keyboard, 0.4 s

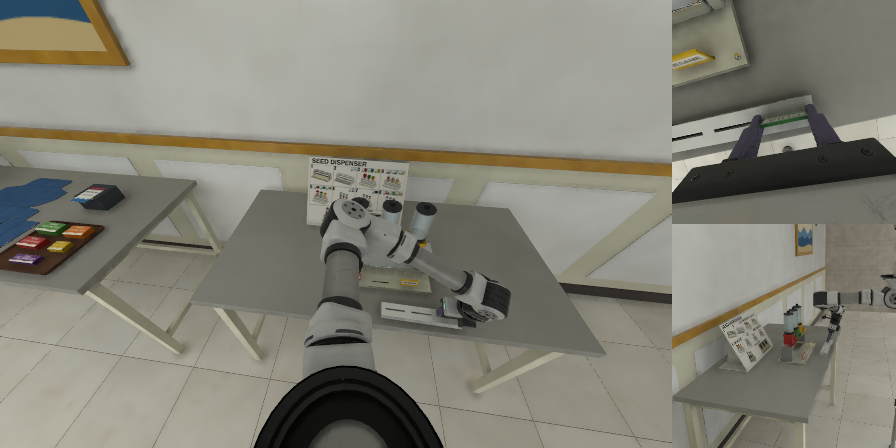R 353 675 306, 5 96 29, 99 -1 -16, 59. Base. Head 7 44. Camera 719, 0 69 72, 100 0 0

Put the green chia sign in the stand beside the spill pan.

> a6 r38 w5 x8
